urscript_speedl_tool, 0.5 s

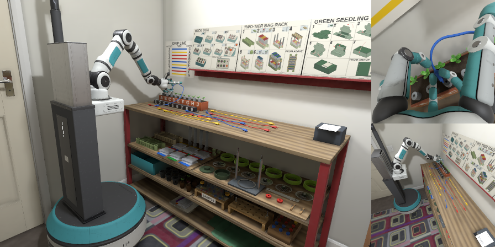R -106 251 2044, 70 34 62, -16 93 -33, 24, tips 0 -19 133, 110 -36 132, 11 17 134, -12 17 134, -113 -37 129. Base. Camera 1173, 1 27 96, 100 -2 0

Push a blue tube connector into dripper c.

speedl(in_tool([0.008, -0.025, -0.001, 0.23, 0.03, 0.09]), a=5)
rq_move(240)
set_thumb([0.000, 0.000, 0.000])
set_index([0.000, 0.000, 0.000])
set_middle([0.000, -0.002, -0.002])
set_ring([0.002, -0.002, -0.002])
set_little([0.000, 0.000, 0.000])
set_base([0.000, 0.000, 0.000])
